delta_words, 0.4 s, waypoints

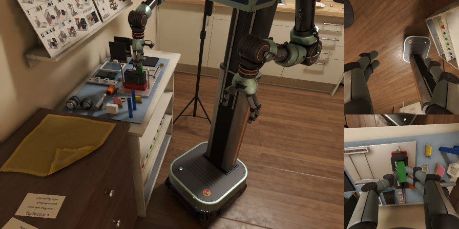R -160 617 1169, -3 100 -3, -22 -3 -97, 10, tips 0 -14 145, 12 13 147, -12 14 146. L 250 535 685, 0 100 0, -65 0 76, 100, tips 0 60 146, 12 -58 147, -12 -58 147. Base. Camera 789, 2 63 77, 100 -2 0

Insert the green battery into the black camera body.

R down 28 close 10t500531481i500471485m500473486 L right 0 open 1t500499500i500500500m500500500 B500500500
